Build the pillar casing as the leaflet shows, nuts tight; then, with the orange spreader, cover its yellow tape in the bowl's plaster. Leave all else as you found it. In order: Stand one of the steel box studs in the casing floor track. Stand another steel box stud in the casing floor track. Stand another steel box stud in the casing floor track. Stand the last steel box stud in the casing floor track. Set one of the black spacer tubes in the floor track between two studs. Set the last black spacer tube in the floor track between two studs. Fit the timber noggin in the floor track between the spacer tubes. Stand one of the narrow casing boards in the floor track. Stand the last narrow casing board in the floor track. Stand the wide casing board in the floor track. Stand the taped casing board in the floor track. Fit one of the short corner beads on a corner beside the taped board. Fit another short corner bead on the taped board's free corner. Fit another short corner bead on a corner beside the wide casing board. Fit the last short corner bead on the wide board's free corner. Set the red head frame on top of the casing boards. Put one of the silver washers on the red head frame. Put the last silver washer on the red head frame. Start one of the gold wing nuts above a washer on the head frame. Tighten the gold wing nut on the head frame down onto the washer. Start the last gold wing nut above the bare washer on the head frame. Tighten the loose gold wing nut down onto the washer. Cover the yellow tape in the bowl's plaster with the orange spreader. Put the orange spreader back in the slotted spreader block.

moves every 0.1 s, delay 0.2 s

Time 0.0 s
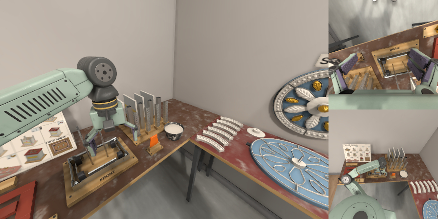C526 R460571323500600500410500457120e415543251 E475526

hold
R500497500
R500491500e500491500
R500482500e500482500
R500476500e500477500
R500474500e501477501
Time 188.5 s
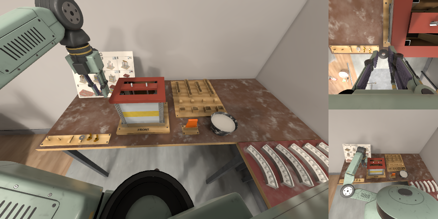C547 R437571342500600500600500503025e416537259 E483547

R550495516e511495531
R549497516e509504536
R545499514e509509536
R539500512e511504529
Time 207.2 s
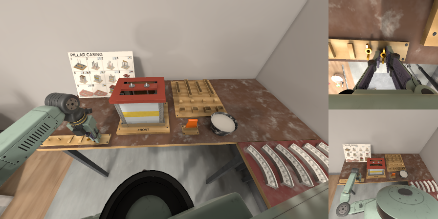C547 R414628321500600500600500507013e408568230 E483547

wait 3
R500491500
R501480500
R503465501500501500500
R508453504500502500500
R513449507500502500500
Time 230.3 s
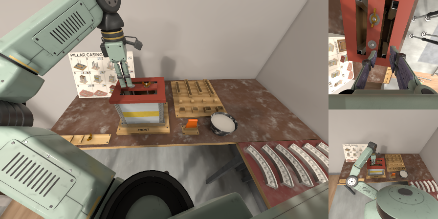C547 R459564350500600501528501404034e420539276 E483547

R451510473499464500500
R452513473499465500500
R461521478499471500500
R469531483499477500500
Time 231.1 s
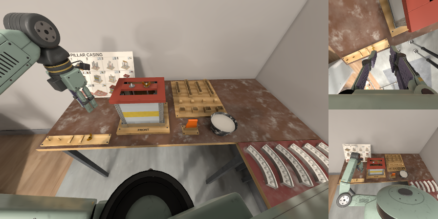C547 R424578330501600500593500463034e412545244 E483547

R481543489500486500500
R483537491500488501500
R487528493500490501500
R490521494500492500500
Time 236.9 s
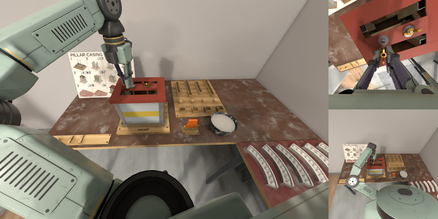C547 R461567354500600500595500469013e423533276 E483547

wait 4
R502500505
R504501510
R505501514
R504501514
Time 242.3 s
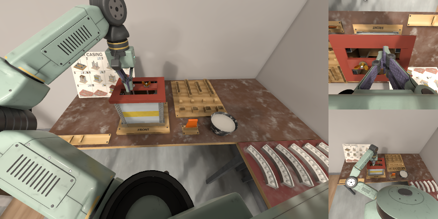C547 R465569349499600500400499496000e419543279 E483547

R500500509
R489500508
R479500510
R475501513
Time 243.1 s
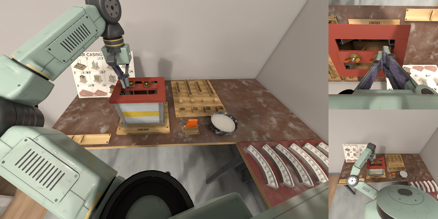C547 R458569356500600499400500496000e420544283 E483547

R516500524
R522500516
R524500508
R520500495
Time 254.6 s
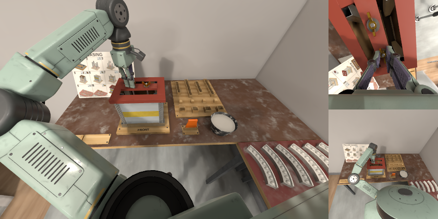C547 R463572360500600501473501404014e422544286 E483547

hold
hold
R500500500499500500529
hold
hold
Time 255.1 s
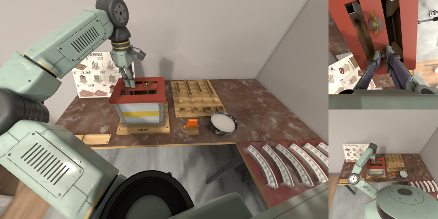C547 R463573361500600502480502402013e422543286 E483547

hold
hold
hold
R500499500
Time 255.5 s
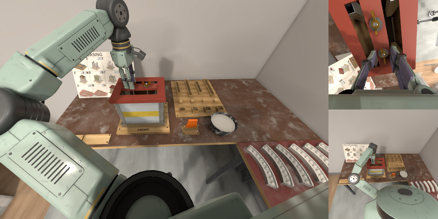C547 R463573361500600501480501402040e423543286 E483547

R500493500
R500484500
R502477499
R505474498500499500497
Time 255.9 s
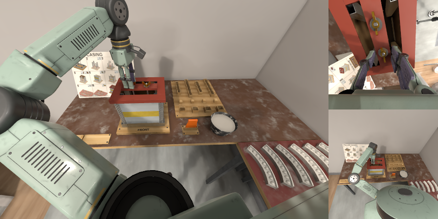C547 R463570361500600501480501402042e423542286 E483547

R515481495
R526493492500498500500
R538501488500496500500
R549505484500495500500
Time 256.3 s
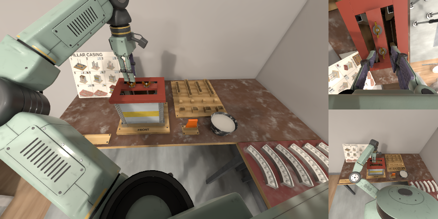C547 R468562359500600501481501402039e426537287 E483547

R555508482499496500500
R557509481499495500500
R556512482499495499500e514498518
R555515482500495499500e515504523
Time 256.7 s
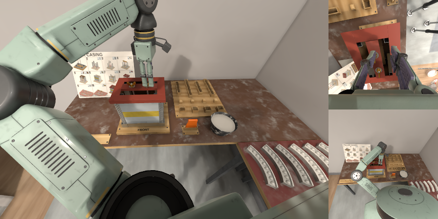C547 R489564352499600501488501401039e430534290 E483547

R552520483500495499500e515504523
R549526484499496499500e515512528
R544536486499496499500e514518529
R537544488499497499500
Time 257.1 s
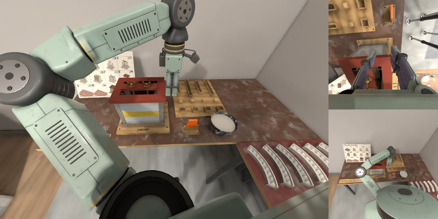C547 R512571344499600501496501400039e437533298 E483547

R535547488500497499500e513519524
R534545489500497499500e515526528
R530540491500498499500e515523524
R524533492500498499500
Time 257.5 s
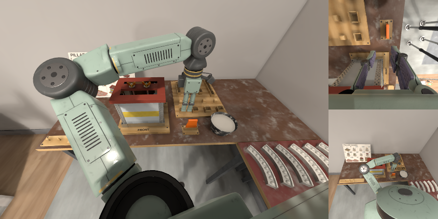C547 R528590339499600500500500400039e443540309 E483547

R516521494
R509512496
R504506499
hold
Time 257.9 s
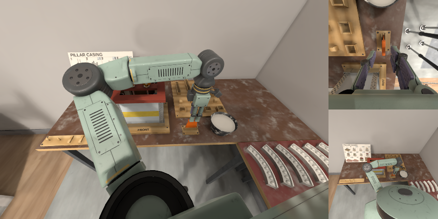C547 R537602336500600500503500400039e449547317 E483547

hold
hold
R500507500500499500500
R500515500
R500521500
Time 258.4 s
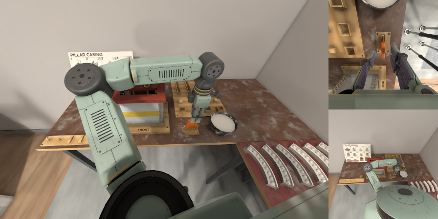C547 R538603336500600500503500400039e449547318 E483547

R500523500
R500518500
R500511500
R500505500
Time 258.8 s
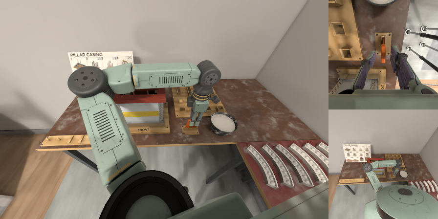C547 R538611336500600499504499400039e449550319 E483547

hold
R500500500
R500500500500500500468
hold
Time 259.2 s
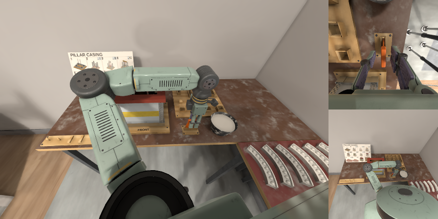C547 R538614336500600500504500400039e449552319 E483547

hold
hold
hold
hold
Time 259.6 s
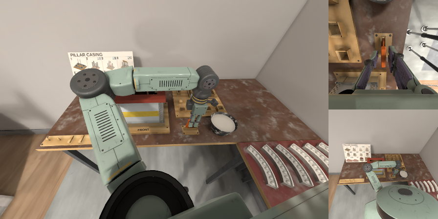C547 R538614336500600500504500400022e449552319 E483547

hold
hold
R500500500500500500497
R500500500500500500497
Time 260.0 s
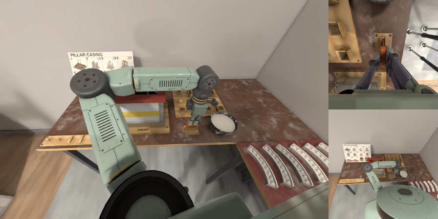C547 R538614336500600500504500400010e449552319 E483547

R500500500500500500497
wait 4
R500490500
R500479500
R500465500
R501455500
R507459500
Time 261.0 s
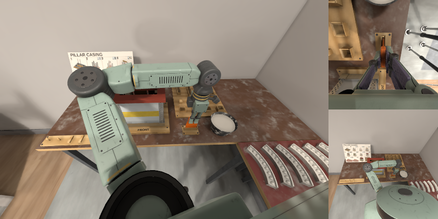C547 R538608336500600500504500400010e449550319 E483547

R516472501
R531484503
R544492504e542501522
R552496504e550510527
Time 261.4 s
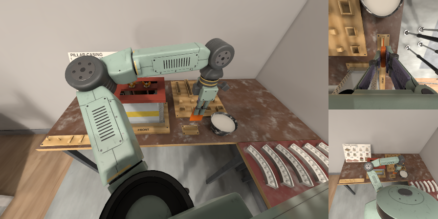C547 R541593336500600500504500400010e453542318 E483547

R554497504e552507522
R550497503
R544498503
R535498503
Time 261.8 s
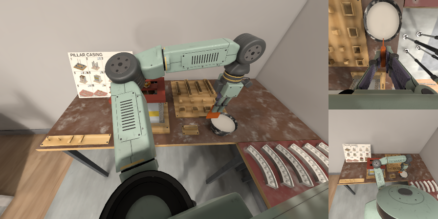C547 R562591337500600499504499400010e473544327 E483547

R526499502
R518499502
R511500502
R505500501
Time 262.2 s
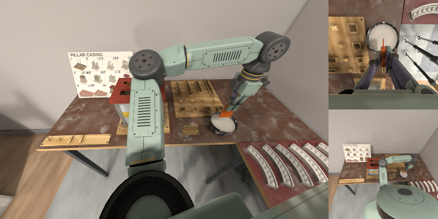C547 R579590338499600499504499400010e489543330 E483547

hold
hold
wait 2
R500508499
R500517499
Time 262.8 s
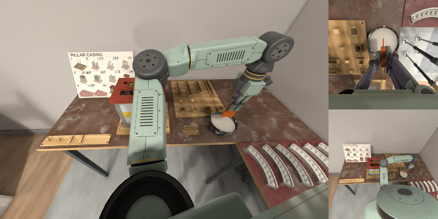C547 R581590339500600500504500400010e492543330 E483547

R499527500
R499532500
R500531500
R500528499
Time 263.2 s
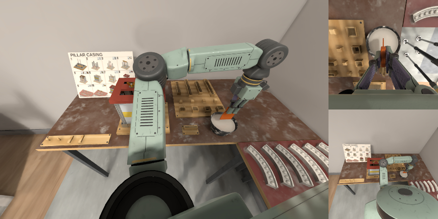C547 R581595339500600500504500400010e491546331 E483547

R500520500
R499513500
R500506500
hold
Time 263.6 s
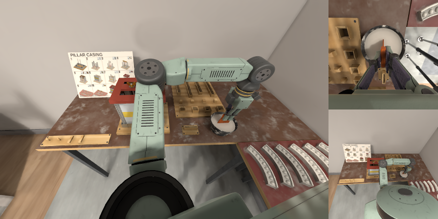C547 R580608338500600500504500400010e490551333 E483547

hold
hold
R500491500
R500481500
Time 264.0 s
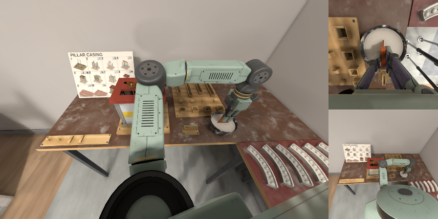C547 R580610338500600500504500400010e490552333 E483547

R500467501
R499459500
R495462498501500498500
R488472496501500496500
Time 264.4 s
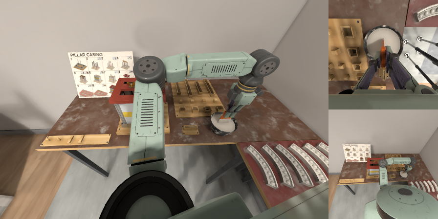C547 R580602339500600500504500400010e491548332 E483547

R475485493501499493500
R464494490501498490500
R456499487502497488500
R451500486502496486500
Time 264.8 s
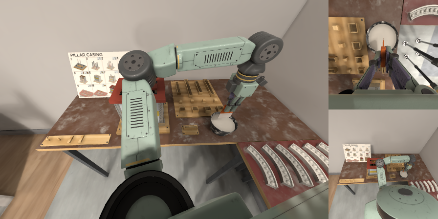C547 R573589336508600502505501400010e482543329 E483547

R450501485501497485500e425530474
R449501485501497485500e428538468
R450501485500497486500
R449501485500497485500
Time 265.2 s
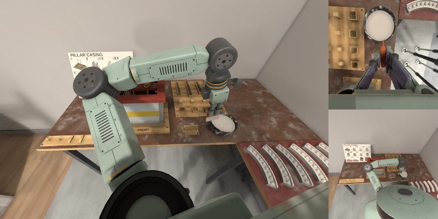C547 R555589331526596505509503400010e451551320 E483547

R450502486501497485500
R450504487501497483500
R451506489502498481500
R449509490503498479500
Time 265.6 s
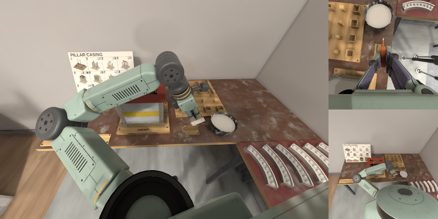C547 R531590324549587510515502401010e424571300 E483547

R451512493503498477500e490583413
R451515495504498474500e510587411
R451516496506498472500e534591422
R452516497506497472500e552585440
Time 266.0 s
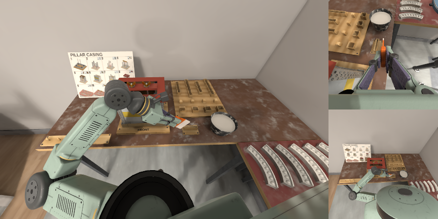C547 R509594321574565516520501402010e412606267 E483547

R454517500506496473500e560572457
R456517503506493474500
R464516512507486478500
R474514520506480483500
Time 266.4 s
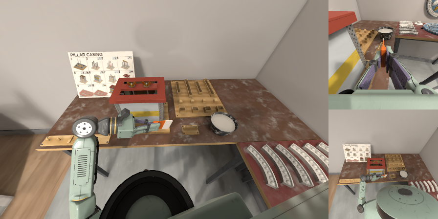C547 R489600320593527526526501403010e432642239 E483547

R484510520504481488500
R492506514503487493500
R497502507501494497500
hold
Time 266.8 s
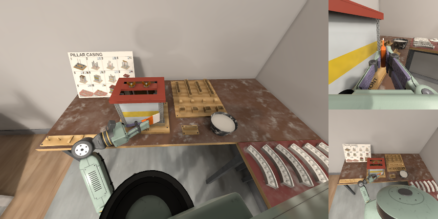C547 R479605327587502550550500413010e459660235 E483547

hold
hold
R499500505
R497500509
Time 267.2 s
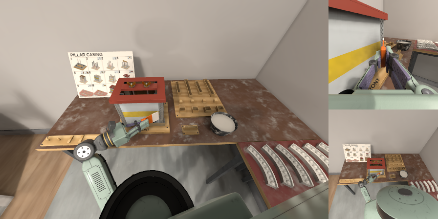C547 R478606328585500553553500415010e464662236 E483547

R495500511
R492500510
R483500505
R472501502
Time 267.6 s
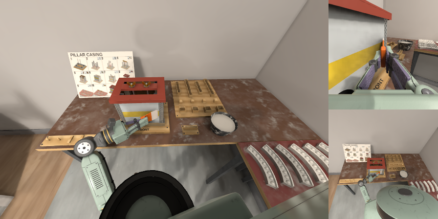C547 R477605332585501552552500415010e460660236 E483547

R466501501
R464500500
R465500500
R465501501
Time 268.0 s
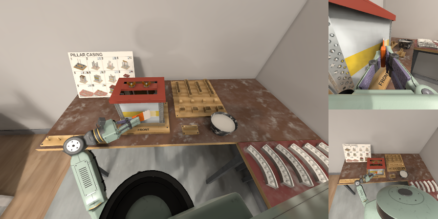C547 R465606332586501551551500414010e451656236 E483547

R465501501
R465500500
R464500500e484487496
R465500500e484486497
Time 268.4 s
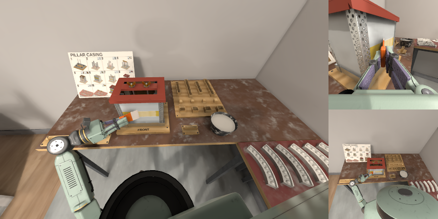C547 R451606331586500551551500414010e443650235 E483547

R472501499e490490498
R481501496e496495497
R493500490e503502493
R504500485e509507491
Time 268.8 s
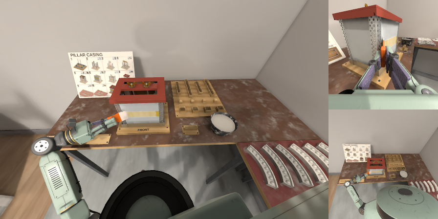C547 R438606331586500552552500414010e436645235 E483547

R519500490e515512493
R533500497e520516497
R546501501e527520500
R553500502e532522503
